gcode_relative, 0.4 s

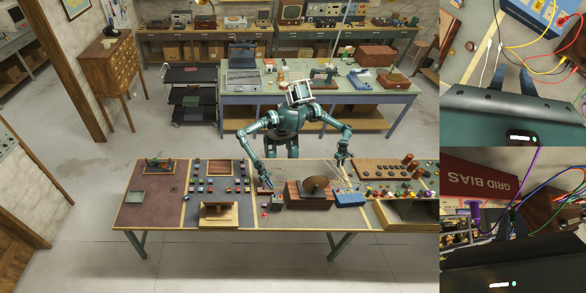R 546 -383 888, 73 36 -58, -45 89 -2, 11. L 555 225 983, 31 3 -95, 11 -99 0, 31. Base. Camera 1552 -1057 2500, -69 16 -71, 25 97 -2

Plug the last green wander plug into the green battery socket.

T1 G91 G1 X-0.2 Y-0.3 Z-3.9 A0.0 B0.0 C0.0 S0.0
